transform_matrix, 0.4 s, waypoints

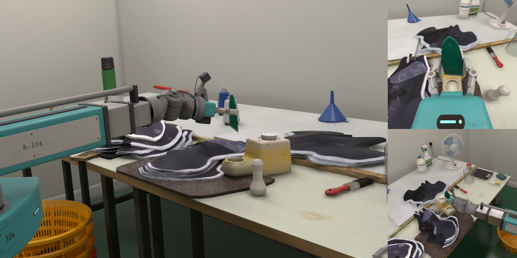R 572 569 202, 87 45 -22, 47 -88 8, 40. Camera 583 -890 483, -8 97 -22, 100 7 -6
matrix: 0.154 0.474 0.867 0.572 0.170 -0.877 0.450 0.569 0.973 0.078 -0.215 0.202; gripper: 0.040

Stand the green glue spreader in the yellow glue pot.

matrix: 0.143 0.473 0.869 0.572 0.165 -0.877 0.451 0.569 0.976 0.079 -0.204 0.137; gripper: 0.031
